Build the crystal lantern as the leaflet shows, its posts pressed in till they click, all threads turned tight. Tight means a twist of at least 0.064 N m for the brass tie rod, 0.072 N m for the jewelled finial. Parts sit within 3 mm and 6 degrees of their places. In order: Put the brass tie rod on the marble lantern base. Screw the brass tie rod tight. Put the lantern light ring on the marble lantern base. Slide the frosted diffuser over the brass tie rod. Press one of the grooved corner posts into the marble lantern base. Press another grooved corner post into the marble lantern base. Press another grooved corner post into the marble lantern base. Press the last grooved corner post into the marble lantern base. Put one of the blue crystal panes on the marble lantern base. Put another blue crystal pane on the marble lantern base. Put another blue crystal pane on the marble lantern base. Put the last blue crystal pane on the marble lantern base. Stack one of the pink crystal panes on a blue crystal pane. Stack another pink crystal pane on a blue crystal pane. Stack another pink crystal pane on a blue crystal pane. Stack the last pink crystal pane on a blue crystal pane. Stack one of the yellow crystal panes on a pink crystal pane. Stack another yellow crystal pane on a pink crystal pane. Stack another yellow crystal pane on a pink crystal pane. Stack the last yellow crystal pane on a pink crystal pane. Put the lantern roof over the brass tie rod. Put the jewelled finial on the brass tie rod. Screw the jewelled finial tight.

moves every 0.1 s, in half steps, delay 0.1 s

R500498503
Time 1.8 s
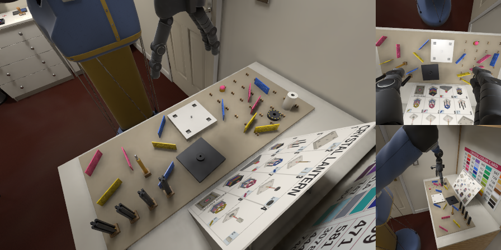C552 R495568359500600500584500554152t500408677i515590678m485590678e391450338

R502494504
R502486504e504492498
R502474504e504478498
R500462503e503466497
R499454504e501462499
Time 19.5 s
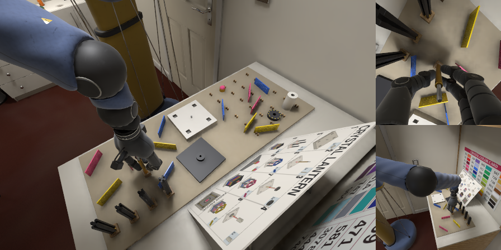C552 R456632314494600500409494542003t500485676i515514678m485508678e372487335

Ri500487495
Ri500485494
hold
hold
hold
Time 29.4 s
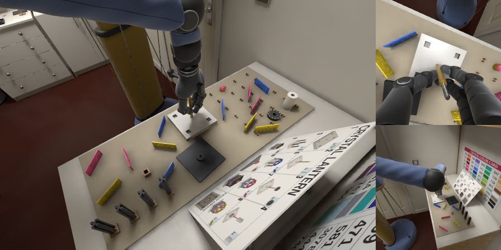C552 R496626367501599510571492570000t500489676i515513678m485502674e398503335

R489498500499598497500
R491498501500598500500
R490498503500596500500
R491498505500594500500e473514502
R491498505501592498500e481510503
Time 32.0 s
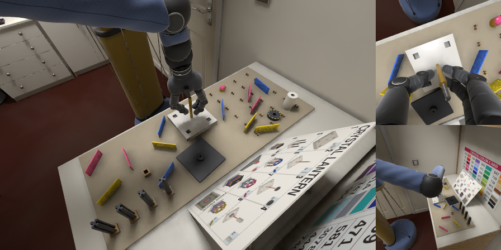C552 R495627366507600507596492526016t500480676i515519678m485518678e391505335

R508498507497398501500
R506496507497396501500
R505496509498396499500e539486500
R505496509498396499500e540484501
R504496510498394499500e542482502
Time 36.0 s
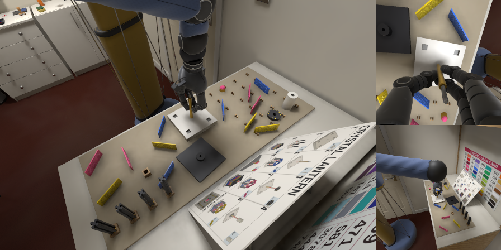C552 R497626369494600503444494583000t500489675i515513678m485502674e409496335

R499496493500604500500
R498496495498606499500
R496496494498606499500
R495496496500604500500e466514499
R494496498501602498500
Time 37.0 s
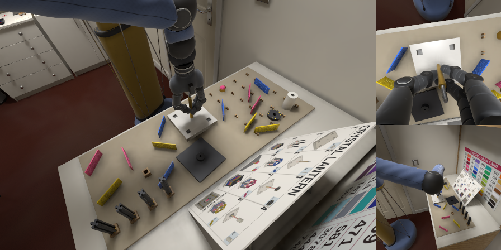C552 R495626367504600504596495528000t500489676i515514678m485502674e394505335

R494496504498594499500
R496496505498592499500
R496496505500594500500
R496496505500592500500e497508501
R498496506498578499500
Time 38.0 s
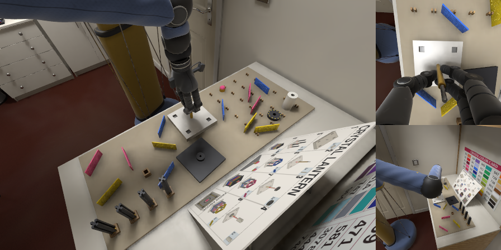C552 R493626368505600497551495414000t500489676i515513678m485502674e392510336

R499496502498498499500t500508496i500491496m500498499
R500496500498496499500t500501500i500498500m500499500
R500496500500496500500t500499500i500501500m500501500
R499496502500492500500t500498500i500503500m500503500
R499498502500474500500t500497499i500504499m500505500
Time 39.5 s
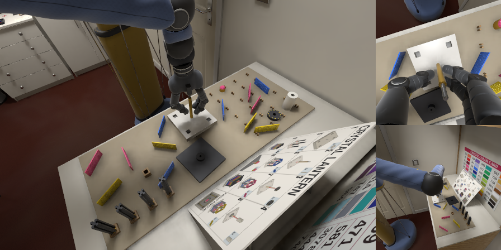C552 R495626366504600505595494531016t500480676i515519678m485518678e394505335

R507496505498402499500
R506498507500400500500e532486500
R505498509499398502500e537480500
R505496509500398500500e534484501
R503496510500398500500e530486501
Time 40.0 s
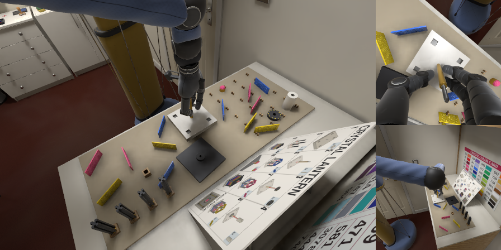C552 R497626367499600506533495594016t500480676i515519678m485518678e402500335

R503496510498396499500e532486502
R500498511498396499500e532484502
R498496510500394500500
R496496511499394502500
R496496511497394501500
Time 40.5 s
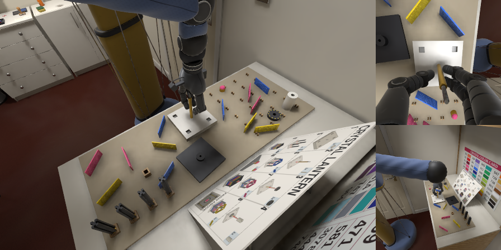C552 R497626369495600503443495582016t500480676i515519678m485518678e409496335

R496498509498394499500e514484501
R493498508500396500500e508482501
R493496508500398500500e506480500
R491498505500398500500
R492496503500398500500
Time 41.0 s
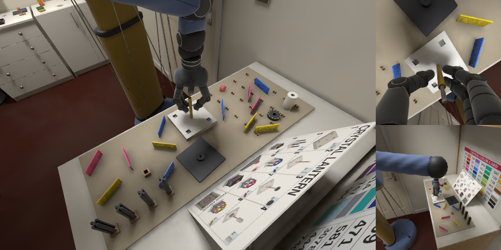C552 R496626370494600497400494500016t500480676i515519678m485518678e413491335

R493494501500400500500
R493496501500402500500e488482497
R493498501500408500500t500504500i500496500m500495500
R496496500500426500500
R497498501500446500500i500496500m500495500
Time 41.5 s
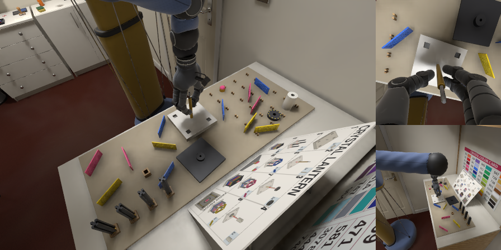C552 R494626370499600493439494421015t500480676i515518678m485518678e411487335

R499496502500472500500t500504500i500496500m500495500
Ri500496500m500495500
R499498504t500504501i500495500m500495500
R499498504t500501500i500499500m500499500
Rt500506497i500495497m500496497
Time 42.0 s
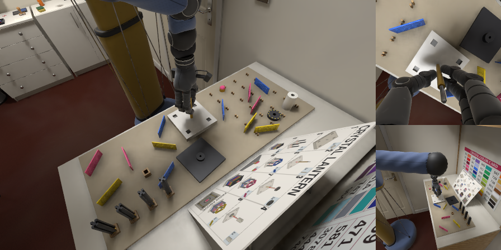C552 R494626370500600493460494409003t500486677i515513678m485510678e410486335

R499498504500508500500t500511494i500490495m500493496
R500498504500532500500t500514493i500488494m500491495
R502496505498558499500t500512494i500488495e504510500
R504496506498580499500t500512495
R507496505500592500500e510514502
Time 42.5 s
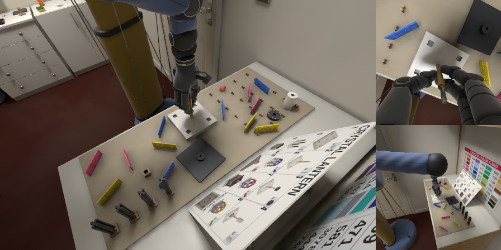C552 R494626370499600493441494420000t500488675i515513677m485502674e411487335

R507496503500598500500e508514501
R507496503500600500500e506518502
R506496500500602500500e500520500
R507496499500600500500
R505496498500602500500
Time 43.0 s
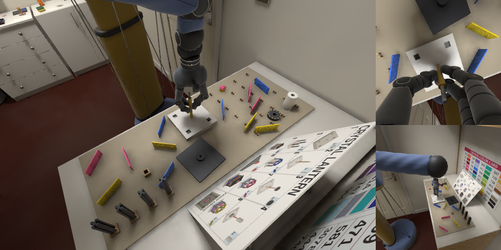C552 R496626370495600497400494495000t500489675i515513678m485502674e413491335

R506496496500604500500e491518501
R504496495500606500500i500486495m500497500
R504496495500606500500
R501496496500604500500e475522499
R500496496500604500500
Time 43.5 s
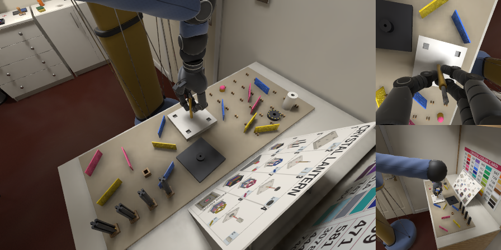C552 R497626369494600503438494578000t500489675i515514678m485502675e409496335

R499496493500606500500t500511495i500485494m500496498e470518499
R498496495500606500500
R498496495498604499500
R495496496498604499500e466514499
R495496496500602500500
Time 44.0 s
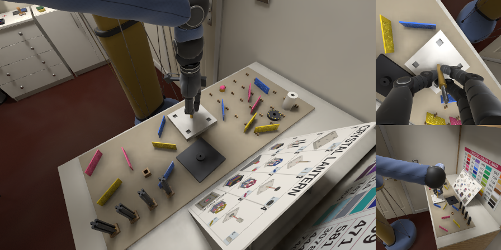C552 R496626367498600506529495596000t500489675i515514678m485501675e402501335

R494496498500600500500
R494496498500600500500e468514500
R494496500498600499500
R493496501498598499500
R495496502501596498500e478510502
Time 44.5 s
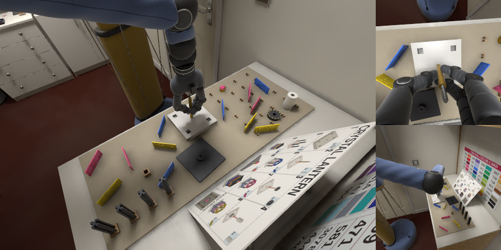C552 R495627367504600504594495534000t500489675i515514678m485501675e395505335

R495496502501596498500
R494496504500596500500
R496496505500594500500
R495496507498592499500e501510503
R498496506498580499500e504506501
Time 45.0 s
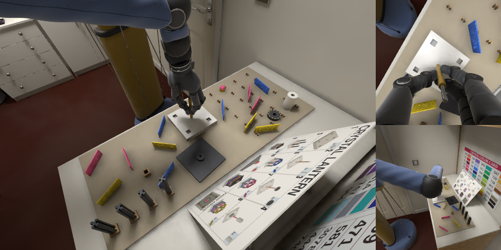C552 R493627367506600500586495450000t500489676i515513678m485501674e391508335

R499496504500562500500
R499496504500538500500
hold
hold
Ri500488495
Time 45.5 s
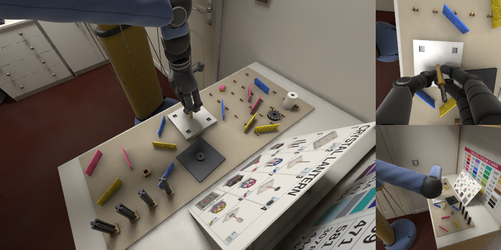C552 R493627368506600497554494416000t500488676i515512678m485501674e392510336

Rt500505498i500494498m500499500
R499496502500496500500t500499500i500501500m500501500
R500496500500490500500t500498500i500502500m500502500
R500496500499474502500t500497500i500503500m500503500
R500498500497454501500t500497499i500504499m500505500
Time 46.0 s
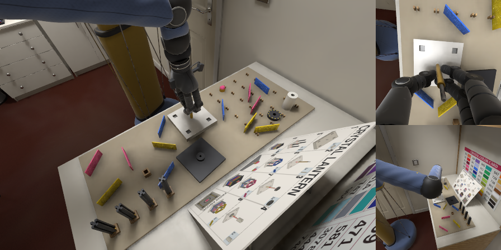C552 R493626368506600497558494419000t500485676i515514678m485502674e392509336

R502498501498432499500t500495500i500505500m500511502e496488499
R503498499500418500500i500503500m500512502
R505494498500408500500m500511503
R503496499500404500500
R504496500500404500500m500504501e507488499
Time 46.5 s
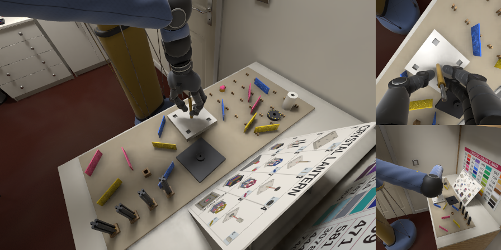C552 R494626367506600501597494475014t500480676i515518678m485515677e392507335

R506498500500404500500
R510496502500404500500
R507498503500402500500e524486499
R507496505500400500500
R507496505498398499500
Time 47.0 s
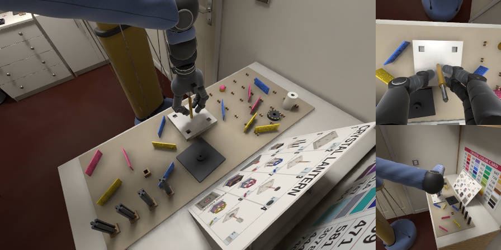C552 R496627366503600506580494559016t500480676i515518678m485518678e396504335

R506498507498398499500
R505498509500398500500e532484500
R503496510499396502500e539480500
R503496510497394501500e534482501
R502496512500394500500e532486502
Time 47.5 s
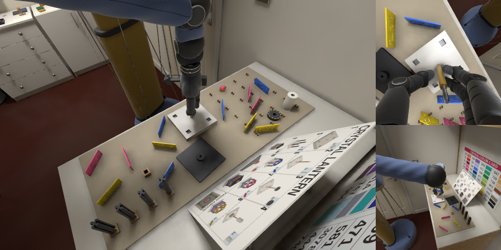C552 R497627368497600505499495600016t500480676i515518678m485518678e404500335

R500496511500396500500e525486501
R498496510500396500500e525482501
R496498511498394499500
R496498511498394499500
R496496509500394500500
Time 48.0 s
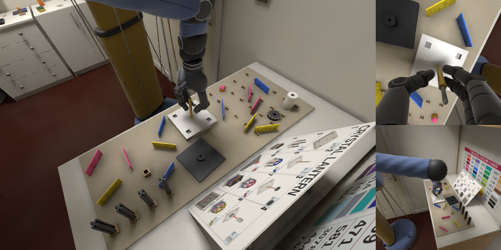C552 R496627370494600500417495556016t500480676i515518678m485518678e411495335

R493496506499398502500e511480500
R493498506500400500500e506482500
R493496506498398499500e496484499
R490498504500400500500e492488499
R490496503500400500500e492482499
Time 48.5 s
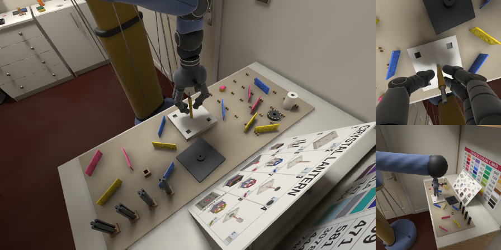C552 R495627370496600495406494466016t500480676i515518678m485518678e413490335

R491496501500402500500
R496496500500414500500t500504500i500495500m500496500
R496496500500432500500
R497498501500456500500t500504500i500495500
R499498504500480500500t500504500i500495500m500496500
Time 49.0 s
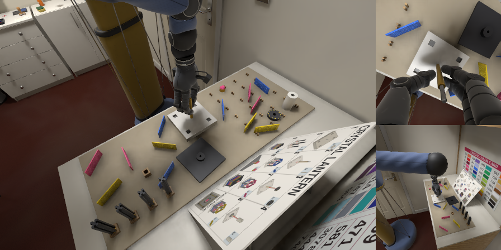C552 R494626370500600493455494411009t500483676i515515678m485515678e411487335

R499496504500494500500t500504501i500500499m500496501
Rt500504500i500501499
Rt500499500m500495500
R499498502t500502499i500499500m500499499
R501498503500516500500t500507497i500494498m500496498
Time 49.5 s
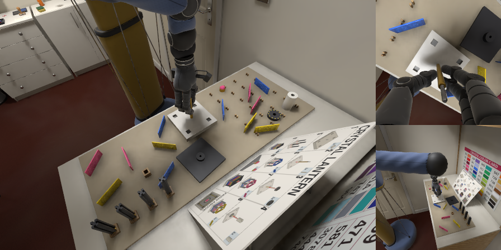C552 R494626370500600493460494409004t500486677i515515678m485510678e410486335

R502498505500542500500t500513495i500490497m500493497e504506500
R504498506498566499500t500514494i500490496m500492496
R505496504498584499500t500514494i500489496m500493497
R507496503500594500500i500488496m500495498e506514500
R506496502500598500500t500513494e508512501
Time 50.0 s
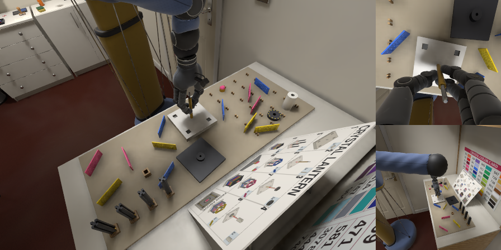C552 R494627370497600494419494441000t500489676i515514678m485503675e412488335

R506496500500600500500
R507496499500602500500i500488495
R505496498500602500500
R506496496499604502500e493518501
R504496495500604500500
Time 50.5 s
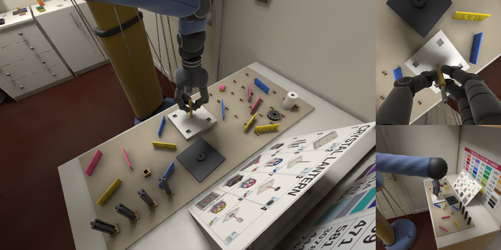C552 R496627370494600498404495528000t500489676i515514678m485502675e412493335

R504496495500604500500
R500498496500606500500t500513494i500486494e479518498
R500498496500606500500
R500496496500606500500
R498496495500606500500
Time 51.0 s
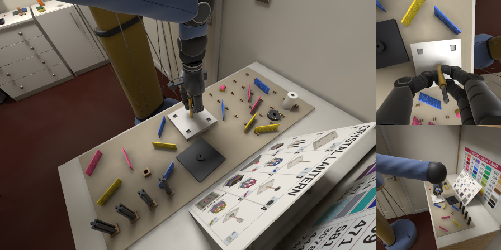C552 R497627368495600504469494595000t500490676i515514678m485502675e408497335

R498496495500606500500e470514499
R495496496500604500500
R494496498500604500500
R494496498500602500500
R494496500500600500500e470514501
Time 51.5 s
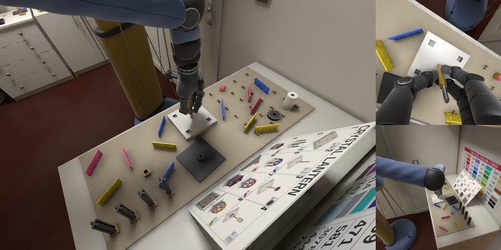C552 R496627367501600506560495580000t500490676i515515678m485502675e400502335

R496496500498600499500
R495496502498598499500
R495496502500598500500e476512501
R495496502501598498500
R496496505501596498500
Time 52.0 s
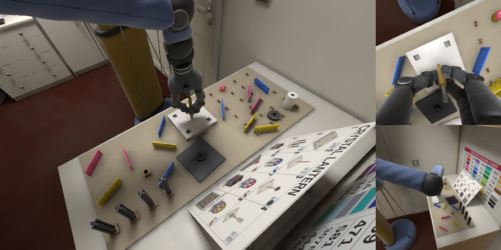C552 R494627367505600503600495503000t500490676i515514678m485502675e393506335

R496496505500596500500e491508501
R498496506500594500500
R498496506500590500500
R498496506500574500500
R500496504498554499500
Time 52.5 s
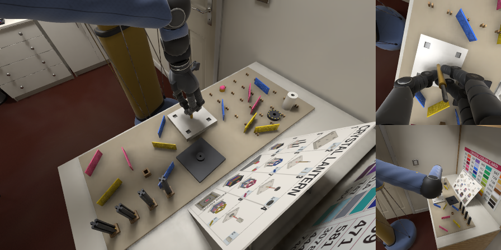C552 R493627368506600498569495427000t500490676i515514678m485502675e391509336

R501496503498530499500
hold
hold
hold
Rt500507497i500493497m500498499
Rt500501500i500499500m500499500
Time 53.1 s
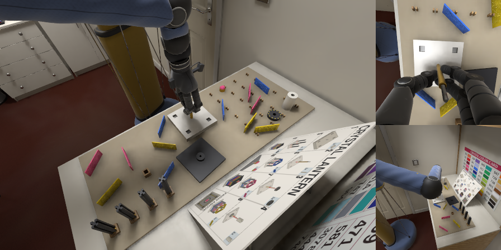C552 R493627368506600497554494416000t500490676i515514678m485502675e392510336

R500496500500496500500t500499500i500502500m500502500
R500496500500490500500t500498500i500503500m500503500
R500498500499474502500t500497499i500504500m500505500e499490497
R502498501499456502500t500494499i500506500m500510501
R503498499500432500500t500493500i500503500m500511502
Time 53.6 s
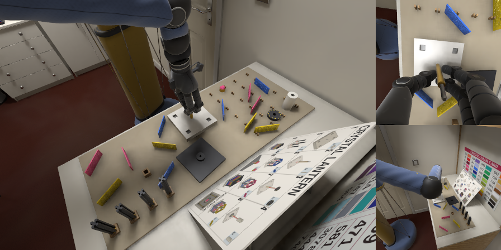C552 R493627368506600497561494421002t500486677i515517678m485505675e392509336

R503496497498416499500t500495500i500501500m500510502
R503496497498408499500i500499500m500506502e494488498
R504496500500406500500m500504501
R506496500500404500500i500499500m500502501
R507498503500404500500e512488498
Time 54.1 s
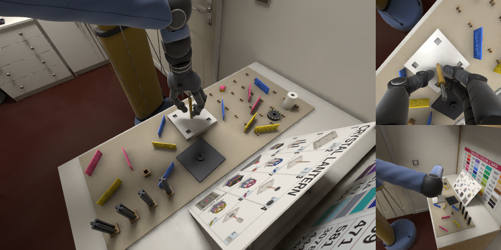C552 R494627366506600501598494483016t500480676i515519678m485517677e392507335

R508496501500404500500e516486498
R507496503500402500500e522484498
R505498504500400500500
R505496504497400501500
R506498507497398501500
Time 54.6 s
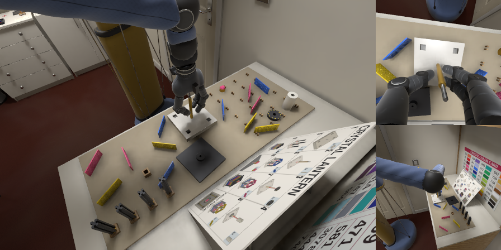C552 R496627366502600506575494566016t500480676i515519678m485518678e397503335

R507496509500396500500e532484500
R503496510500396500500e532478500
R503496510500396500500
R502498512500394500500
R500498511497396501500
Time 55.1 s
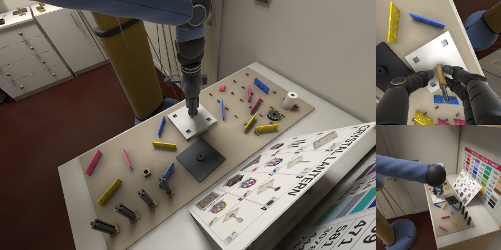C552 R497627368497600505490494599016t500480676i515519678m485518678e405499335

R498496510497394501500e525484501
R496496511500394500500e525476501
R496496511500394500500
R494498509500396500500
R495496507500398500500
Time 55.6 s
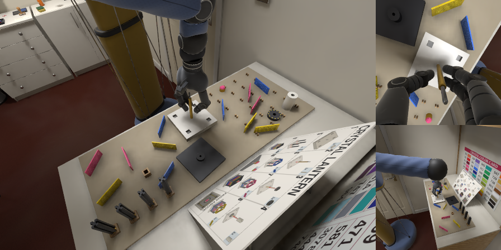C552 R496627370494600500412494548016t500480676i515519678m485518678e412494335

R493498506500398500500e506482500
R491496505498398499500
R491496505498400499500
R492496503500402500500
R491496501500402500500e487484499
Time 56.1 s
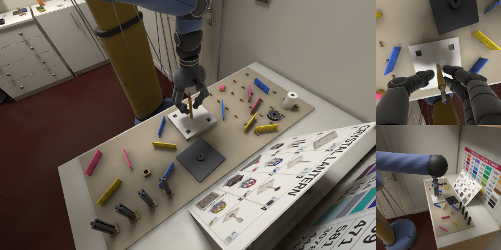C552 R495627370496600494409494458016t500480676i515519678m485518678e413490335

R494498500500414500500t500504500i500495500m500496500
R496498500500430500500
R497496501500454500500i500495500m500495500
Rt500504500i500495500m500495500
R499498504500496500500i500495500m500495500
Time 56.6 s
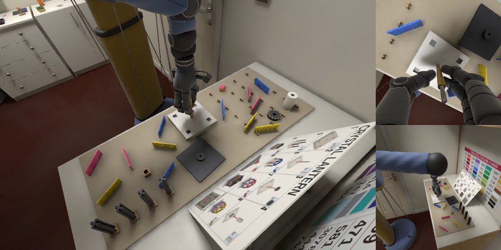C552 R494627370500600493457494410009t500483676i515515678m485514678e410486335

Rt500504501i500499500m500495500
Rt500499500i500500499m500495500
Rt500507497i500492497m500495498
R500498504500514500500t500513493i500486494m500491495
R502496505500540500500t500512495i500487495m500494496
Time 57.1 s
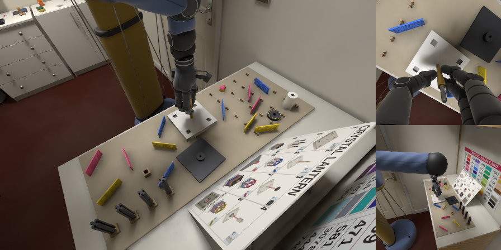C552 R494627370500600493459494409002t500486676i515514678m485507678e410486335

R504496506500566500500t500509496i500489496m500497498e508510501
R504496506500584500500t500510495i500487495m500498499
R507496505500594500500t500514494i500484494m500495498
R507496503500598500500t500516492i500482493m500494497e507520503
R507496503500600500500t500519490i500480491m500492496e506518502
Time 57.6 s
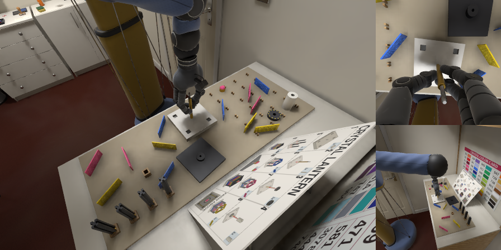C552 R495627370497600494415494448000t500488675i515512678m485502674e412489335

R506496500500600500500e504514501
R507496499500602500500t500519490i500479490m500492496
R505496498500602500500i500479491
R505496498500604500500
R504496495500606500500e481518499
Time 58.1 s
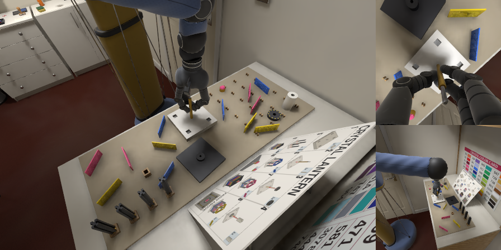C552 R496627370494600499407494537000t500489675i515512678m485500673e412494335

R502496494498606499500
R502496494498606499500
R500496494500604500500e470520499
R499496493500604500500
R498496495500606500500
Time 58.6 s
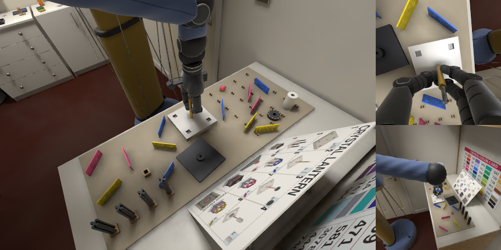C552 R497627368495600505478495597000t500489675i515513678m485500673e406499335

R498496495498602499500e468514498
R495496496498600499500
R494494498498600499500t500518491i500478490
R494496498501600498500e465514501
R494496498501600498500
